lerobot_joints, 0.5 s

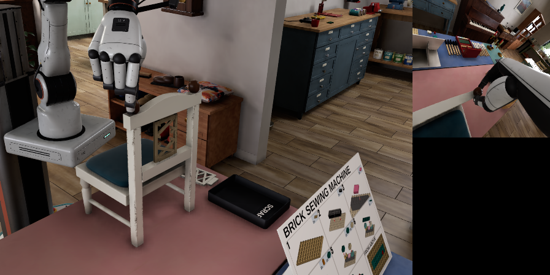R joints 31 8 79 -46 75 22, 559 -371 1145, 1 -1 -100, 36 -93 1, 10, tips 21 44 176, 22 89 177, 9 62 92, -14 58 82, -30 58 74. Torso joints 410. Base. Camera 955 -1099 1460, -26 86 -44, 95 31 5
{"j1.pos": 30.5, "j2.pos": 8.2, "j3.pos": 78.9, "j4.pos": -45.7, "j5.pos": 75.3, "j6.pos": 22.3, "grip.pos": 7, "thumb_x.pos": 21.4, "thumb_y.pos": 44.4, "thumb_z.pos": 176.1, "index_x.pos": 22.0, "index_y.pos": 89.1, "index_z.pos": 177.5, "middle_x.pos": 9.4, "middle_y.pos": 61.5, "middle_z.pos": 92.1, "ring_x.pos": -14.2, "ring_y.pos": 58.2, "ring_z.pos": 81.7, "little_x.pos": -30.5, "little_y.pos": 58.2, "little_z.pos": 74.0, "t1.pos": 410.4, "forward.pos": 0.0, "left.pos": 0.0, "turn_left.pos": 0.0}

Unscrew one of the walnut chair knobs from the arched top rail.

{"j1.pos": 30.8, "j2.pos": 7.7, "j3.pos": 79.4, "j4.pos": -44.3, "j5.pos": 73.8, "j6.pos": 21.2, "grip.pos": 0, "thumb_x.pos": 23.5, "thumb_y.pos": 67.2, "thumb_z.pos": 169.1, "index_x.pos": 25.8, "index_y.pos": 66.9, "index_z.pos": 169.8, "middle_x.pos": 9.5, "middle_y.pos": 64.1, "middle_z.pos": 88.5, "ring_x.pos": -14.2, "ring_y.pos": 60.2, "ring_z.pos": 79.7, "little_x.pos": -30.2, "little_y.pos": 58.6, "little_z.pos": 72.8, "t1.pos": 410.5, "forward.pos": 0.0, "left.pos": 0.0, "turn_left.pos": 0.0}
